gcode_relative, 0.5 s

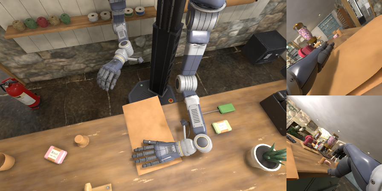R 434 -31 1022, 79 14 -59, 58 11 80, 48, tips 15 15 125, 21 78 126, 4 78 125, -12 79 121, -28 81 109. L 559 288 882, 31 -36 -88, -58 66 -47, 30, tips 55 -104 74, 27 -144 96, 4 -153 102, -17 -145 98, -40 -121 88. Camera 660 306 1608, -41 -26 -87, -53 85 0

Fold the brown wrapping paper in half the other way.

T1 G91 G1 X-20.3 Y13.7 Z-48.2 A-2.0 B-14.3 C11.3 S48.2
T2 G91 G1 X0.0 Y0.0 Z0.0 A0.0 B0.0 C0.0 S28.8
